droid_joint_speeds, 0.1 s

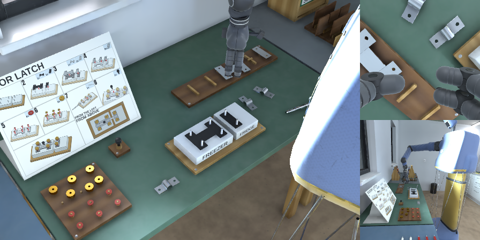R joints 87 65 -121 120 -61 -17 30, 533 -408 106, 0 1 -100, -37 93 1, 36, tips 0 -30 159, 15 29 160, -15 29 161. Torso joints 878. Base. Camera 49 766 1111, 36 -61 -71, -86 -52 1

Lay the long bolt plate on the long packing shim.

[0.16, 0.14, -0.14, -0.35, 0.09, 0.24, -1.47, 0.76, 0.000, 0.000, 0.000, 0.000, 0.000, 0.000, 0.000, 0.000, 0.000, -0.016, 0.000, 0.000, 0.00]
